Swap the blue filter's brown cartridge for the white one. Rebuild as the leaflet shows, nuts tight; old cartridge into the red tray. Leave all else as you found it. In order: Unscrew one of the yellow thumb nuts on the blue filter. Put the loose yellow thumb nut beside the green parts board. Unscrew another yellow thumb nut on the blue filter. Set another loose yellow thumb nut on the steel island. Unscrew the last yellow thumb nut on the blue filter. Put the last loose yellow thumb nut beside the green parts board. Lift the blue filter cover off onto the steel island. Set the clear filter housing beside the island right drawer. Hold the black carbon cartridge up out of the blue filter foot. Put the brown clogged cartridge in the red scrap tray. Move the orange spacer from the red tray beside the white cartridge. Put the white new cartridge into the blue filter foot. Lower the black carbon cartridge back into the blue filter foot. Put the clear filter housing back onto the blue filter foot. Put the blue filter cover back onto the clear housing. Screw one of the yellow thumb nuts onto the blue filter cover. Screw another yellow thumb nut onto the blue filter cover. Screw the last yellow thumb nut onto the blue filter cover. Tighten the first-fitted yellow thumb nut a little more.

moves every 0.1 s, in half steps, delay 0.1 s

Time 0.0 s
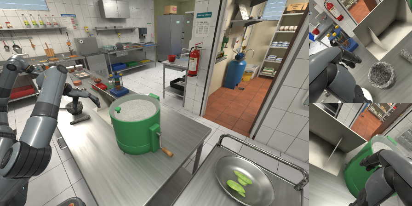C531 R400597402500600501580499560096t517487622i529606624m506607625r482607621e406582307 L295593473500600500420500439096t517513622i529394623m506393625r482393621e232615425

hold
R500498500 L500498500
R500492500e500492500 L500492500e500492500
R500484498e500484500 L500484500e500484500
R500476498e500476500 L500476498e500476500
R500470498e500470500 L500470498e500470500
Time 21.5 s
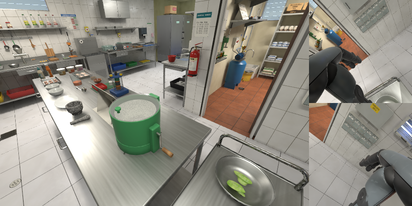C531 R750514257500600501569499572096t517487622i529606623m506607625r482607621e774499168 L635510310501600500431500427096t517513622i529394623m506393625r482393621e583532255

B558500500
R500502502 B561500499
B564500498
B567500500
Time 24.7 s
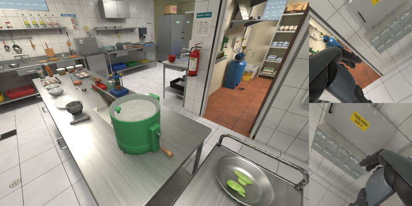C531 R872514385500600501569499572096t517487622i529606623m506607625r482607621e894499294 L756510438501600500432500427096t517513622i529394623m506393625r482393621e703532380

B516500522
B521500529
R499502504 L499502504 B525501536
R497500503 B530501542
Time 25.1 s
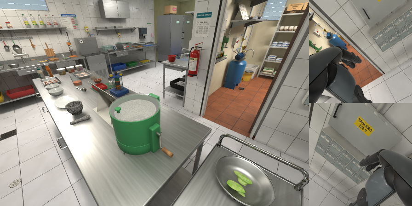C531 R871514397500600501564499577096t517487622i529606623m506607625r482607621e899499310 L751510441500600500437500422096t517513622i529394623m506393625r482393621e701532379

L496500499 B534501547
B538502551
B542502558
B546503562
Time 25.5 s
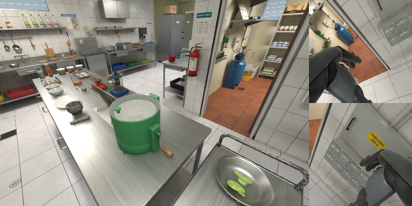C531 R863514420500600501551499586096t517487622i529606623m506607625r482607621e905499340 L738510445500600500450500414096t517513622i529394623m506393625r482393621e699532377

B550503566
R497500503 L497502503 B552503571
B555504574
B557504578
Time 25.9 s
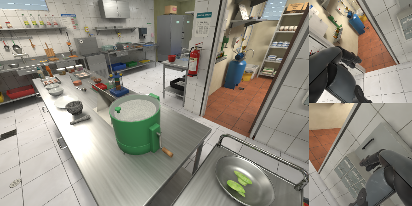C531 R851514446500600501535500594096t517487622i529606623m506607625r482607621e907499370 L724510449500600500466500406096t517513622i529394623m506393625r482393621e697532375

B559504579
B560505580
R498500500 B561505584
B561505583
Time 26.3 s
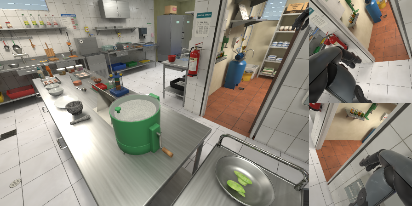C531 R827514477500600500512500599096t517487622i529606623m506607625r482607621e899499417 L703510449500600500489500401096t517513622i529394623m506393625r482393621e694532370

L495500497 B562505582
B561505582
L498500499 B560505581
B560505580
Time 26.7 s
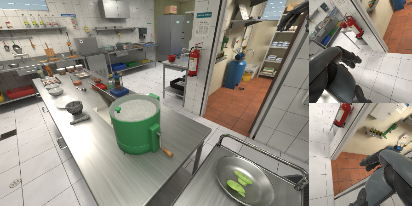C531 R789514505500600500483500599096t517487622i529606623m506607625r482607621e873499472 L678510442500600500518500402096t517513622i529394623m506393625r482393621e693532364

B558505578
B556505575
B554504571
B552504567
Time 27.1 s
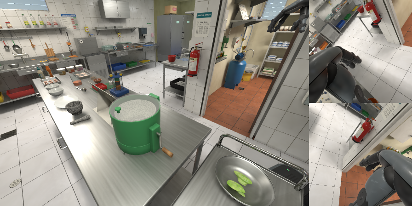C531 R757515517500600500462500593096t517487622i529606623m506607625r482607621e850499499 L662510433500600500539500408096t517513622i529394623m506393625r482393621e693532360

B548504564
B544504560
B541503554
R503498495 L503498495 B538503548
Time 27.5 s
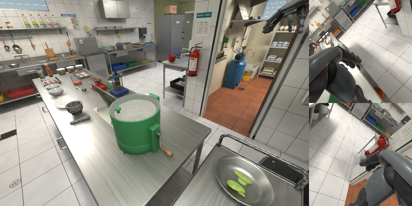C531 R725515523500600500444500583096t517487622i529606623m506607625r482607621e820499524 L649511421500600500557500418096t517513622i529394623m506393625r482393621e694532356

L502500500 B533502542
B528502536
R504498499 B524502529
R506498499 B519501523
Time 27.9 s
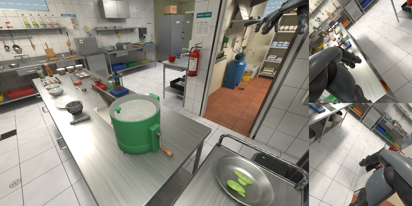C531 R699515523500600500432500573096t517487622i529606623m506607625r482607621e791499540 L641511411500600500569500427096t517513622i529394623m506393625r482393621e696532353

L504498499 B514501515
R506498499 B510501510
R506498501 B505501506
B502501502
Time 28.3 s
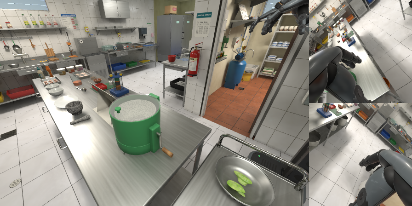C531 R692515523500600500429500570096t517487622i529606623m506607625r482607621e785499543 L638511408500600500572500431096t517513622i529394623m506393625r482393621e695532353

B504501501
B509501502
B513501501
B518501498
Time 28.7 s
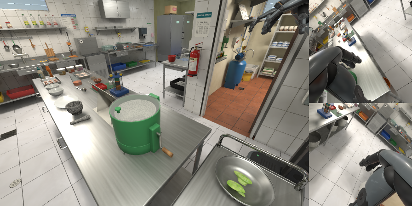C531 R691514523499600500428499570096t517487622i529606623m506607625r482607621e783499544 L638510408500600501572500431096t517513622i529394623m506393625r482393621e694532354

B523501495
B527501493
B530500491
B534500490
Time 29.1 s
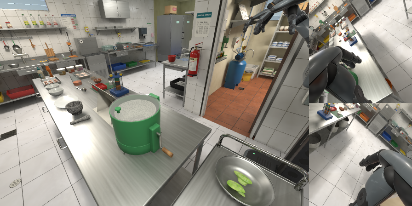C531 R682514529499600500427499569096t517487622i529606623m506607625r482607621e774499551 L630511413500600501573500432096t517513622i529394623m506393625r482393621e689532359

B539500490
B543499490
B546499490
B549498491
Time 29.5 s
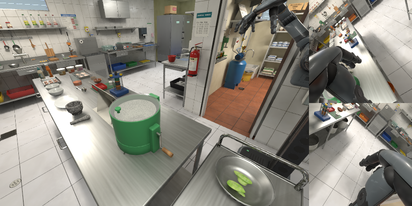C531 R671514540499600500427499569096t517487622i529606623m506607625r482607621e763499562 L619510424500600501573500432096t517513622i529394623m506393625r482393621e676532371

B553498493
B555498494
B558498496
B561498497
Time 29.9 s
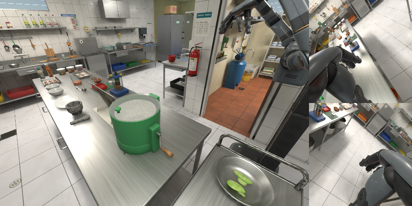C531 R655514557499600500428499570096t517487622i529606623m506607625r482607621e747499578 L602510442500600500572500431096t517513622i529394623m506393625r482393621e659532388

B563498499
B566498500
B568498501
B569499503
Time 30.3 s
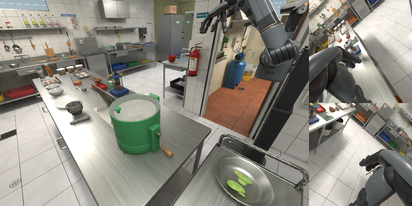C531 R634514580499600500429499570096t517487622i529606623m506607625r482607621e723499603 L579510465500600501572500430096t517513622i529394623m506393625r482393621e633532413

B570499504
B571499503
B573499502
B573499502
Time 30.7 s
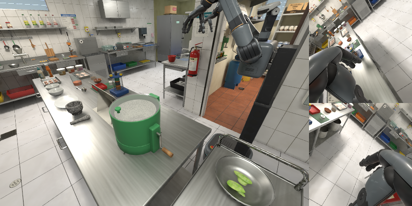C531 R611514602499600500429499570096t517487622i529606623m506607625r482607621e701499625 L557510487500600500572500430096t517513622i529394623m506393625r482393621e611532435

B574499502
B574500502
B574500503
B574500502
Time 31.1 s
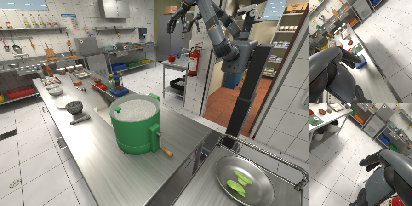C531 R591514622499600500429500570096t517487622i529606623m506607625r482607621e683499642 L536510507500600500572500431096t517513622i529394623m506393625r482393621e594532452

B573500500
B572500500
B570500500
B569500500
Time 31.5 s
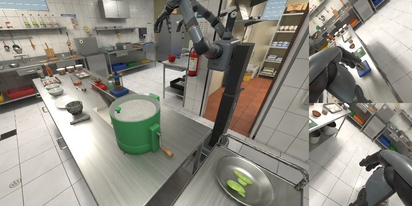C531 R568514644500600500429500570096t517487622i529606623m506607625r482607621e660499664 L513511529500600500572500431096t517513622i529394623m506393625r482393621e571532474

B567500500
B566500500
B564500500
B560500500
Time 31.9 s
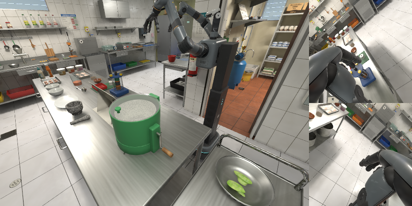C531 R544514667500600500429500570096t517487622i529606623m506607625r482607621e634499690 L490511552500600500572500431096t517513622i529394623m506393625r482393621e545532500

B558500500
B555500500
B553500500
B550500500
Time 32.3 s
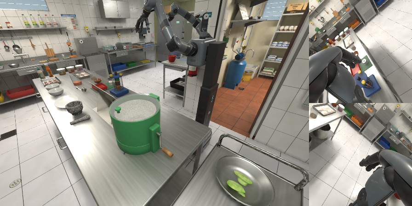C531 R528515683500600500429500570096t517487622i529606623m506607625r482607621e621499703 L474511568500600500572500431096t517513622i529394623m506393625r482393621e531532513

B546500500
B542500500
B538500500
B535500500
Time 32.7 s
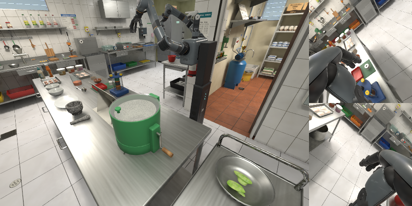C531 R513515697500600500429500570096t517487622i529606623m506607625r482607621e606499717 L459511582500600500572500431096t517513622i529394623m506393625r482393621e517532527

B530500500
B526500500
B522500500
B519500500
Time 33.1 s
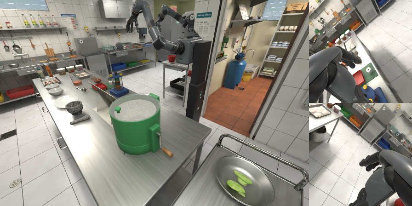C531 R503515707500600500429500570096t517487622i529606623m506607625r482607621e595499728 L448511592500600500572500431096t517513622i529394623m506393625r482393621e505532538

B514500500
B509500500
L503498497 B505500499
hold
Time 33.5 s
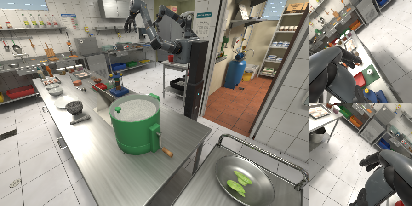C531 R499515711500600500429500570096t517487622i529606623m506607625r482607621e591499731 L445511596500600500572500431096t517513622i529394623m506393625r482393621e502532541

hold
hold
hold
hold
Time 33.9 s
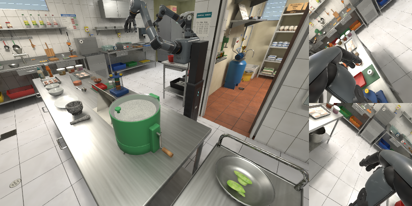C531 R499514711499600500429499570096t517487622i529606623m506607625r482607621e591499731 L445510596500600500572500431096t517513622i529394623m506393625r482393621e502532541

B501500500
B506500500
B515500501
B526500501
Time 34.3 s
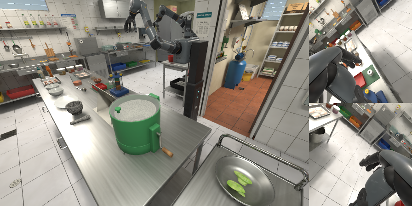C531 R499514711499600500429499570096t517487622i529606623m506607625r482607621e591499732 L444510596500600501572500431096t517513622i529394623m506393625r482393621e501532542

B537500501
B546500501
B553500501
B559500501
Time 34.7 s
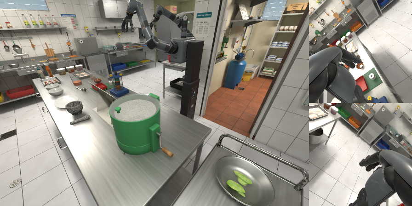C531 R486514724499600500429499570096t517487622i529606623m506607625r482607621e576499747 L431510609500600501572500431096t517513622i529394623m506393625r482393621e486532557

B563500501
B565500501
B565500501
B563500501
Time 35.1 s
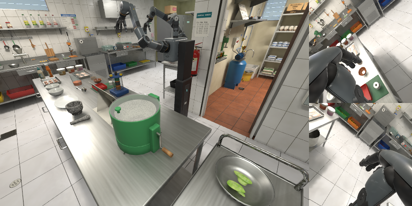C531 R468514741499600500429499570096t517487622i529606623m506607625r482607621e561499761 L414510626500600500572500431096t517513622i529394623m506393625r482393621e471532571

B559500501
B554500500
B546500500
B537500500
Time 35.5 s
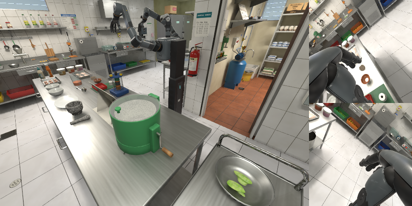C531 R449515760500600500429500570096t517487622i529606623m506607625r482607621e542499779 L395511644500600500572500431096t517513622i529394623m506393625r482393621e453532589

B526500500
B516500500
B506500501
B501500504
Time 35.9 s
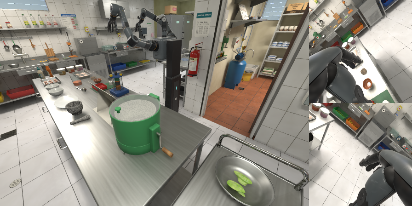C531 R440515768500600500428500570096t517487622i529606623m506607625r482607621e533499788 L386511653501600500572500431096t517513622i529394623m506393625r482393621e444532598

B501500510
B503500517
B504500525
L494502501 B506501532
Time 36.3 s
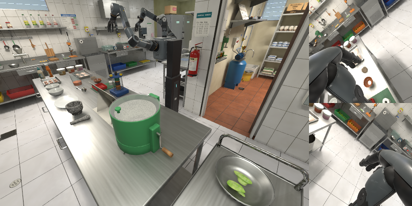C531 R437514764499600500426499567096t517487622i529606623m506607625r482607621e527499789 L388510647500600500575500434096t517513622i529394623m506393625r482393621e447532594

R496502499 B507501538
B508501544
R501498496 B509501549
B510501555
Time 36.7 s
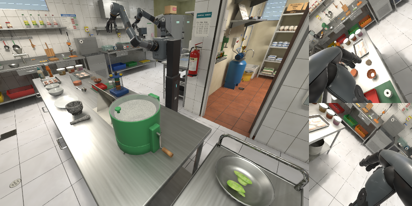C531 R425515754500600500418500558096t517487622i529606623m506607625r482607621e510499789 L390510632500600500582500443096t517513622i529394623m506393625r482393621e457532586

B511501560
B512501564
B513501568
R500500498 L500500498 B514501572
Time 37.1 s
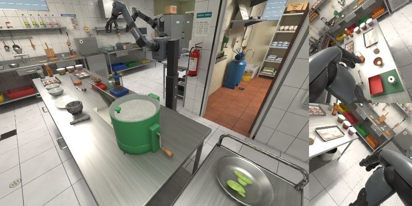C531 R412514738499600500410500544096t517487622i529606623m506607625r482607621e493499787 L397510612500600500590500457096t517513622i529394623m506393625r482393621e469532578

B514501575
L503500497 B515501578
B515502581
B515502583
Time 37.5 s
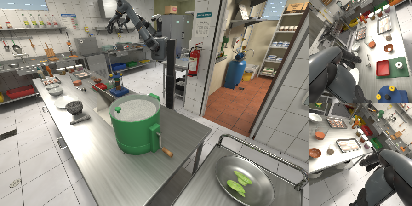C531 R397514712500600500403500522096t517487622i529606623m506607625r482607621e466499778 L412510586500600500598500479096t517513622i529394623m506393625r482393621e489532570

B515502583
B516502583
B516502584
B516502583
